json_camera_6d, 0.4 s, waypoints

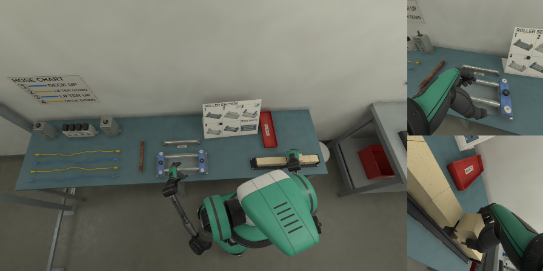R 631 160 1480, 55 29 78, -13 -90 42, 44, tips 15 15 124, 21 75 125, 4 75 125, -12 74 122, -28 71 109. L -133 221 1347, 51 3 86, 54 76 -35, 76, tips 15 -1 125, 21 -92 126, 4 -93 125, -12 -93 122, -28 -94 107. Base. Camera 1511, 1 -41 -91
{"right": {"position": [0.631, 0.160, 1.480], "rotation": [-0.824, 0.334, 0.457, -0.128, -0.897, 0.424], "gripper": 0.044, "thumb": [0.015, 0.015, 0.124], "index": [0.021, 0.075, 0.125], "middle": [0.004, 0.075, 0.125], "ring": [-0.012, 0.074, 0.122], "little": [-0.028, 0.071, 0.109]}, "left": {"position": [-0.133, 0.221, 1.347], "rotation": [0.666, -0.645, -0.375, 0.545, 0.764, -0.346], "gripper": 0.076, "thumb": [0.015, -0.001, 0.125], "index": [0.021, -0.092, 0.126], "middle": [0.004, -0.093, 0.125], "ring": [-0.012, -0.093, 0.122], "little": [-0.028, -0.094, 0.107]}, "base": [0.000, 0.000, 0.000]}

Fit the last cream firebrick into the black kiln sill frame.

{"right": {"position": [0.628, 0.164, 1.488], "rotation": [-0.825, 0.337, 0.454, -0.133, -0.896, 0.423], "gripper": 0.029, "thumb": [0.015, 0.042, 0.118], "index": [0.021, 0.061, 0.123], "middle": [0.004, 0.067, 0.123], "ring": [-0.012, 0.071, 0.121], "little": [-0.028, 0.071, 0.109]}, "left": {"position": [-0.133, 0.221, 1.347], "rotation": [0.666, -0.645, -0.375, 0.545, 0.764, -0.346], "gripper": 0.076, "thumb": [0.015, -0.002, 0.125], "index": [0.021, -0.093, 0.126], "middle": [0.004, -0.093, 0.125], "ring": [-0.012, -0.093, 0.122], "little": [-0.028, -0.094, 0.108]}, "base": [0.000, 0.000, 0.000]}
